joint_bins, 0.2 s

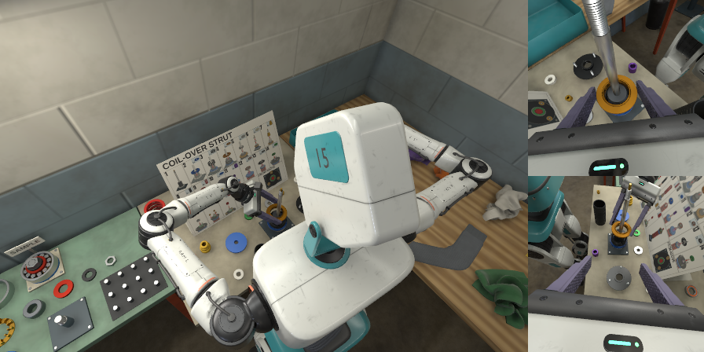R joints 54 93 -53 109 -46 78 -77, 356 -314 1034, 3 68 -73, 100 -4 0, 102. L joints 89 19 -112 88 -44 46 -76, 379 -89 898, -33 -61 -72, -88 47 0, 85. Torso joints 387. Base. Camera -60 246 1856, 52 -31 -80, -50 -87 2

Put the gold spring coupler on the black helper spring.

128 128 128 128 128 128 128 204 128 126 128 129 127 126 130 147 128 128 128 128
